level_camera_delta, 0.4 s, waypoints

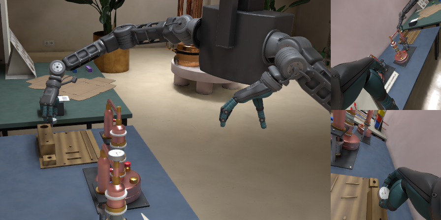R -461 695 1693, 0 100 0, -19 0 -98, 33, tips 15 23 124, 25 71 125, 6 71 125, -10 43 56. L 254 454 1148, 0 100 0, 99 0 -16, 96, tips 15 12 123, 21 -106 124, 4 -106 125, -13 -107 122. Base. Camera 851, 2 35 94, 100 -5 0

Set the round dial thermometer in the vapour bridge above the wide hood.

R588421410499501499485t504536486i497480494m499482493r500500500 B500500500
